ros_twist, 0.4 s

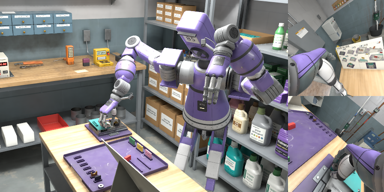R 245 -459 70, 0 0 -100, 91 -42 0, 30, tips 15 24 124, 23 69 125, 6 70 125, -10 41 60. L 568 124 454, 0 0 -100, -100 0 0, 96, tips 15 12 123, 21 -106 124, 4 -106 125, -13 -107 122. Base. Camera 1639 303 834, -87 -35 -35, -39 92 4

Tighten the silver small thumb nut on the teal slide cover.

right_twist: {linear: {x: 0.001, y: -0.001, z: 0.002}, angular: {x: -0.02, y: 0.00, z: 1.78}}
right_gripper: {position: 0.032}
right_thumb: {thumb_x: 0.000, thumb_y: 0.000, thumb_z: 0.000}
right_index: {index_x: 0.000, index_y: -0.006, index_z: 0.003}
right_middle: {middle_x: 0.000, middle_y: -0.001, middle_z: 0.002}
right_ring: {ring_x: 0.000, ring_y: -0.002, ring_z: 0.009}
left_twist: {linear: {x: 0.000, y: 0.000, z: 0.000}, angular: {x: 0.00, y: 0.00, z: 0.00}}
left_gripper: {position: 0.096}
left_thumb: {thumb_x: 0.000, thumb_y: 0.000, thumb_z: 0.000}
left_index: {index_x: 0.000, index_y: 0.000, index_z: 0.000}
left_middle: {middle_x: 0.000, middle_y: 0.000, middle_z: 0.000}
left_ring: {ring_x: 0.000, ring_y: 0.000, ring_z: 0.000}
cmd_vel: {linear: {x: 0.000, y: 0.000}, angular: {z: 0.000}}
